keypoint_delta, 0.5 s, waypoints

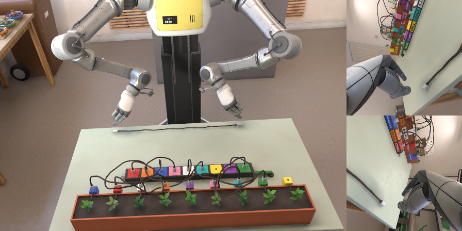R -319 907 1045, -66 75 1, -6 -4 -100, 9, tips 16 33 135, 16 69 136, 7 47 80, -11 44 71. L 247 911 1058, 64 77 -1, -5 6 100, 9, tips 16 -33 135, 16 -69 135, 7 -47 80, -11 -43 71. Base. Camera 995, -4 65 76, 100 6 0

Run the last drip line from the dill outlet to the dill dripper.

R498528510483484498485486507t500500500i500500500m500500500r500500499 L492526507521480504517484495t500500500i500500500m500500500r500500499 B500500500
